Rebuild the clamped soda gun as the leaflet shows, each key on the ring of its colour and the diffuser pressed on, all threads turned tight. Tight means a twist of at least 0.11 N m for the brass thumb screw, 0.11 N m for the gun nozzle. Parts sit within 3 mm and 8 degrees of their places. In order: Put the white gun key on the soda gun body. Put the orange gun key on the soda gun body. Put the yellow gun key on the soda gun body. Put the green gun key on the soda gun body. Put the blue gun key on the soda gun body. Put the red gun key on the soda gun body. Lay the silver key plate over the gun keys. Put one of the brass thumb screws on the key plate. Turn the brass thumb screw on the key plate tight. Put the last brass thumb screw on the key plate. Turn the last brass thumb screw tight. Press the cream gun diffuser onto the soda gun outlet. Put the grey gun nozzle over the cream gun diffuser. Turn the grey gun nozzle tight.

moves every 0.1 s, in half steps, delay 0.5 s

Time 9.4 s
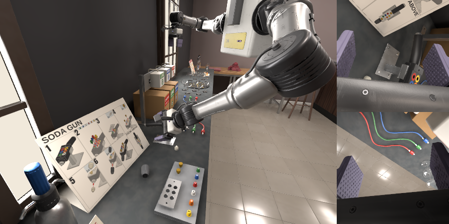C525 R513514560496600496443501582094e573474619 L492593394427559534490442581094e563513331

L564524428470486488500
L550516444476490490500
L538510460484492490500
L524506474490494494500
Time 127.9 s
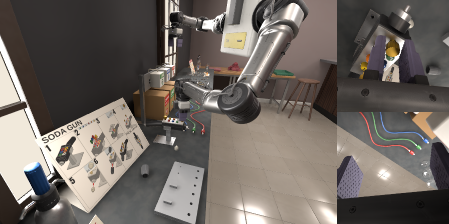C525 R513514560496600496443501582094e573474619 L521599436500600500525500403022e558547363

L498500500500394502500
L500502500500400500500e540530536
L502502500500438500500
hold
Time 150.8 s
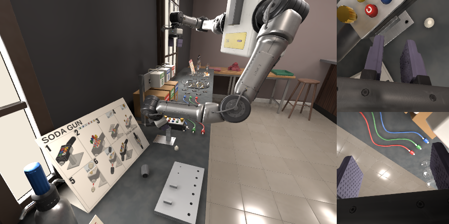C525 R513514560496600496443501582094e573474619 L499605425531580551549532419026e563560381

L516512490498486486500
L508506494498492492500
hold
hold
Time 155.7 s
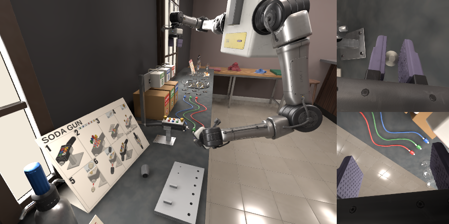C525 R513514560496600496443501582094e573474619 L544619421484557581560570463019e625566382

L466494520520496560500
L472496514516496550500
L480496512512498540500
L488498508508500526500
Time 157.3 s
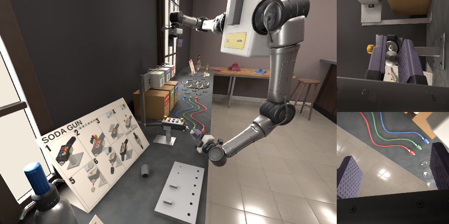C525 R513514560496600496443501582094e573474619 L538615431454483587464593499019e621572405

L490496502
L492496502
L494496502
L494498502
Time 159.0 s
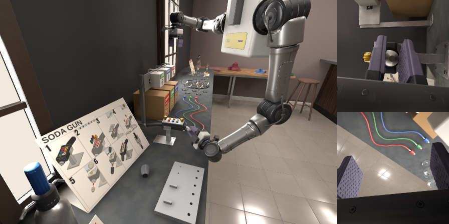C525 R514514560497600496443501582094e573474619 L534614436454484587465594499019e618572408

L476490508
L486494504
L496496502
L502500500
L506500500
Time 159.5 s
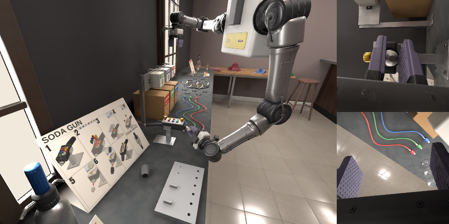C525 R514514560497600496443501582094e573474619 L534614436454484588466594499019e618572408

L508502498
hold
hold
L502500500500500500500
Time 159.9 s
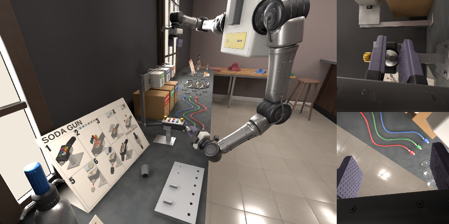C525 R513514560496600496443501582094e573474619 L533614436454484587465594499019e619572408

hold
hold
hold
L502500500500500500517
hold
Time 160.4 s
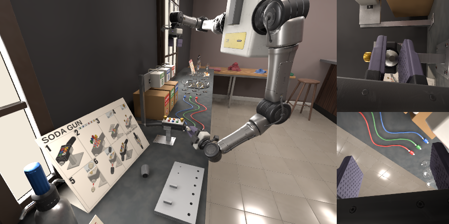C525 R513514560496600496443501582094e573474619 L533614436454483587465594499019e619572408

hold
hold
hold
hold
hold
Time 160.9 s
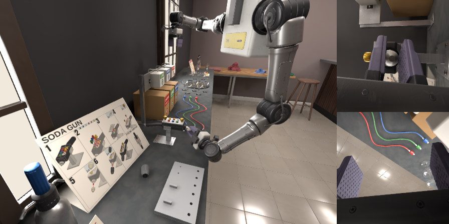C525 R513514560496600496443501582094e573474619 L533614436454484587465594499019e619572409

hold
L510504494
L520506486
L528510478
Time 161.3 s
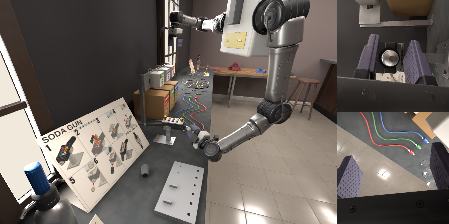C525 R513514560496600496443501582094e573474619 L534614436454484587465594499036e619572409

L530510474500500502500
L526510478
L520506484
L508502492
hold
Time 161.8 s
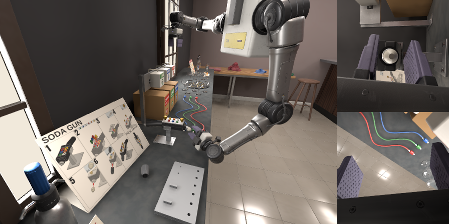C525 R513514560496600496443501582094e573474619 L537615434454483587465594499036e620572408

hold
L500500502
hold
hold
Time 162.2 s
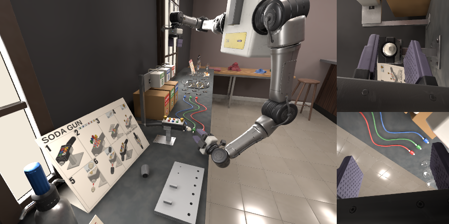C525 R513514560496600496443501582094e573474619 L542616429454483587464593499036e623571406

L498502500498500500500
L492504500492504500500
L482508498482508502500
L468514494470514504500
L456522488458518506500e462502450
L444528478446522508500e454498436
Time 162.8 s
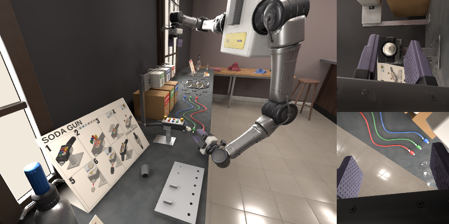C525 R513514560496600496443501582094e573474619 L542616430454483587464593499036e623571405

L434530462434522514500e446494428
L422530444424522520500e440488422
L412524422416522528500e434480416
L402512402412522534500e434472412
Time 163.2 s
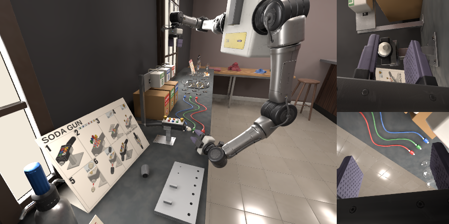C525 R513514560496600496443501582094e573474619 L538619429459494591463592489036e620572402

L394494388410520540500e434464412
L390474378412520546500e438456414
L390454376416522550500e444450418
L396438382422522550500e452446424
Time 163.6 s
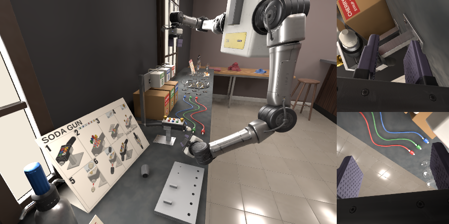C525 R513514560496600496443501582094e573474619 L523625421473536589449573455036e608570387

L406426394430522548500e460446430
L420420410438520544500e468448438
L434422428448520538500e476452450
L448432446458518532500e482458460
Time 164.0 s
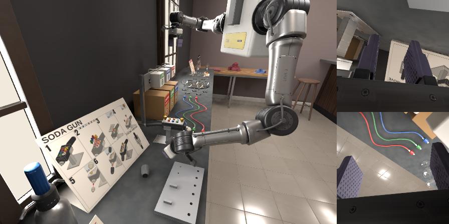C525 R513514560496600496443501582094e573474619 L500624398467577555425514435036e593563368

L464448460468514524500e488468470
L480466476480508514500e494480482
L490482490492504508500
hold
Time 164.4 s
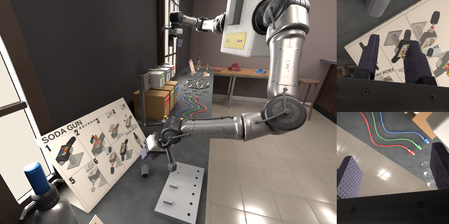C525 R513514560496600496443501582094e573474619 L479609374443580518422454457036e583551352

L500502500500500500500
hold
L500500500
hold
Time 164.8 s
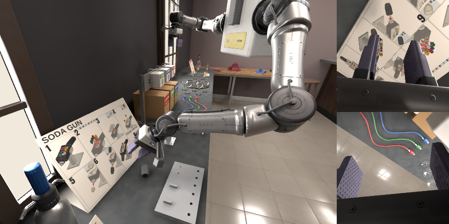C525 R513514560496600496443501582094e573474619 L470597365430571506429432480036e580544345

L496498500496502502500
L490496502492506506500
L482492506486510512500e490496500
L474488508480514516500e484492500
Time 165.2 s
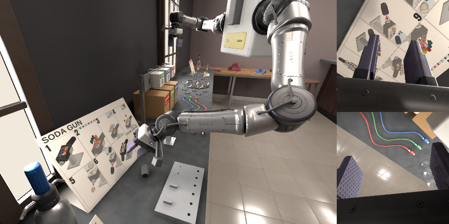C525 R513514560496600496443501582094e573474619 L470596365429570506430431481036e580543345

L466484512476520520500e480492500
L462480520470526524500e476494502
L460476526464532528500e474492502
L460474536462540530500e470488502
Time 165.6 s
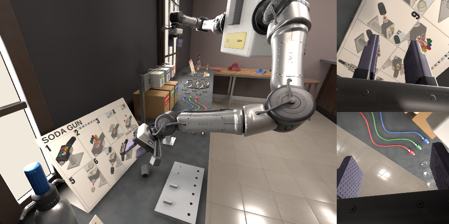C525 R513514560496600496443501582094e573474619 L468595365427568505432428486036e579543345

L462474546458546532500e468486504
L468476558454552532500e466484504
L478482568450558530500e464482502
L488490572448564530500e464480502
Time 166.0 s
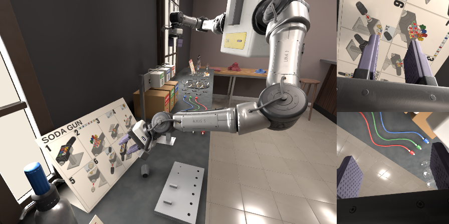C525 R513514560496600496443501582094e573474619 L461592369417556506445418513036e575542345

L500500572448568526500
L514514568446572522500
L526528558444574518500e464474504
L536540544442574512500e464474504
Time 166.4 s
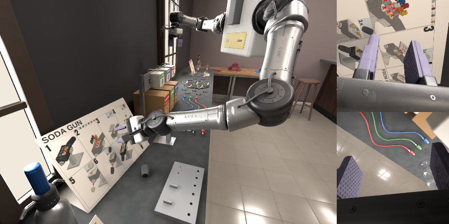C525 R513514560496600496443501582094e573474619 L453586380411540522478420556036e568539346

L544548526442572506500e466472502
L548554504442570500500e468472502
L550556482442566496500e470470502
L548552464444560494500e472470500
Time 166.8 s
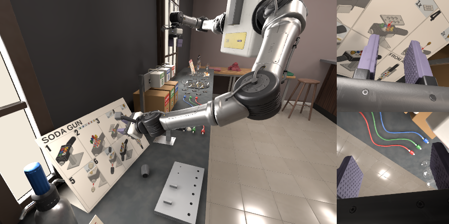C525 R513514560496600496443501582094e573474619 L454588395424538552530450581036e560534347

L542546450448554492500e474472502
L538538440452548490500e476476502
L532528438456540488500e480478502
L526522438460532488500e484480502
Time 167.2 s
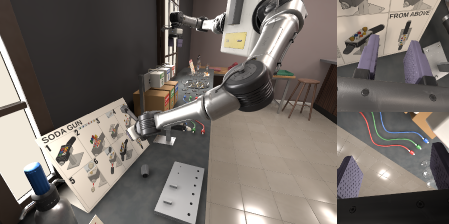C525 R513514560496600496443501582094e573474619 L464599399455563563573486566036e552528348

L518514446466526490500e486484502
L514508456474520492500
L508504468484512496500
L504502484492506498500
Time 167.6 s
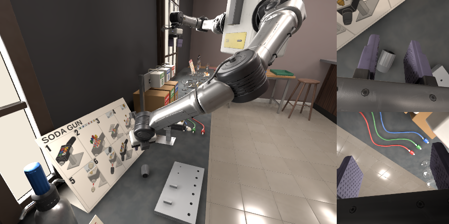C525 R513514560496600496443501582094e573474619 L473608388482586547594501535036e547522348

L502500494
L500500500
hold
hold
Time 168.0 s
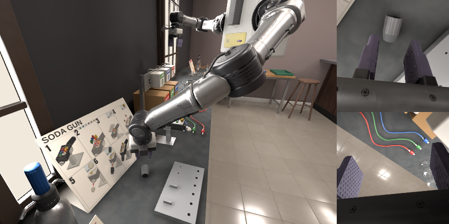C525 R513514560496600496443501582094e573474619 L477611376495596528599500517036e544519348

hold
L500514502
L500532506
L502556510
L500570512500500500510
L500560510
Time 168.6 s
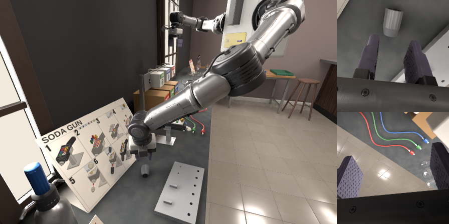C525 R513514560496600496443501582094e573474619 L478611375496597526599500515036e544518348

L498540508
L498518502
L500506500
hold
